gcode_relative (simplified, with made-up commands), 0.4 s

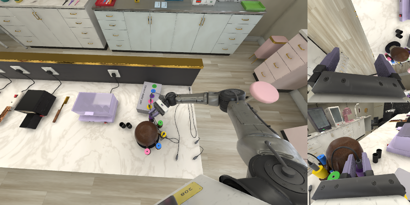R 421 -113 191, -22 97 -6, 98 22 1, 20. L 300 470 480, 0 0 -100, 42 -91 0, 94. Base. Head -26 64. Camera 216 -27 821, 40 -19 -90, -44 -90 0

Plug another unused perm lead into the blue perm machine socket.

T1 G91 G1 X2.3 Y-13.4 Z2.8 A-0.1 B0.3 C0.0 S19.7
